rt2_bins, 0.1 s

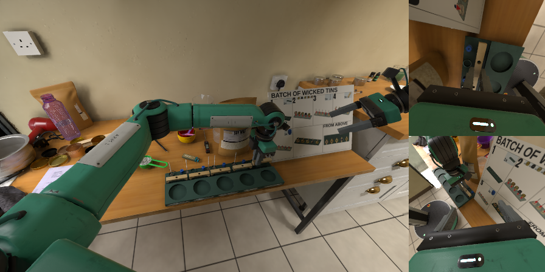R 697 -265 233, 3 77 -64, 100 -4 0, 100. L 622 -41 48, 0 0 -100, -87 -49 0, 15. Base. Head 18 38. Camera 138 25 520, 75 24 -62, 31 -95 0

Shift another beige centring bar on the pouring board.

0 128 128 128 128 128 128 23 127 127 127 128 128 128 255 128 128 128 128 128
